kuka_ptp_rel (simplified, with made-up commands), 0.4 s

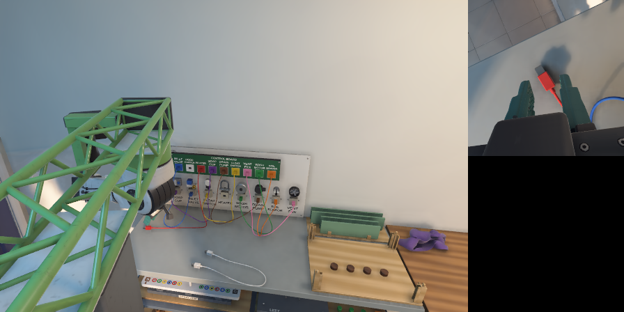R joints -59 76 112 100 -43 -85 -116, 781 157 60, 22 45 -86, 89 -45 -1, 34. Torso joints 539. Base. Camera -387 -212 930, 91 -4 -42, -4 -100 0

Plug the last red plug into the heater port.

PTP_REL {A1 6.39, A2 -4.26, A3 4.99, A4 -4.36, A5 11.82, A6 -7.19, A7 -10.83}
